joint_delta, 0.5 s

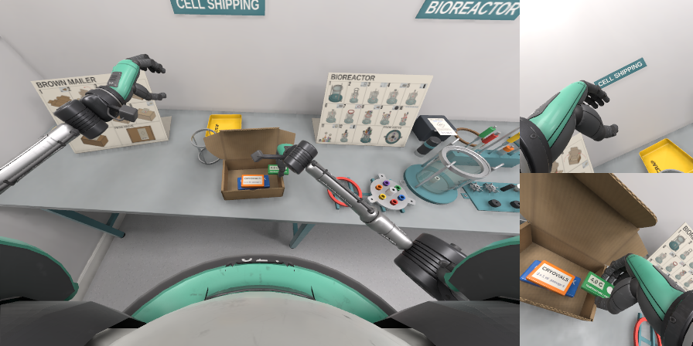R joints 19 26 -44 112 4 -77 51, 454 -73 118, 3 5 -100, 100 -2 3, 36, tips 16 16 124, 21 67 126, 4 67 125, -12 66 122, -27 63 109. L joints 12 65 -17 109 -2 -8 76, 583 288 355, 74 -32 -59, -61 6 -79, 50, tips 15 -15 124, 21 -79 125, 4 -80 125, -12 -80 121, -28 -82 109. Torso joints 359. Base. Head 0 54. Camera 85 0 625, 56 0 -83, 0 -100 0

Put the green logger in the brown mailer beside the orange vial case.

R555368417399436489518485t500514498i500493498m500496499r500499500 L500500500501500499500499t500500500i500500500r500500500l500500500 B500500500
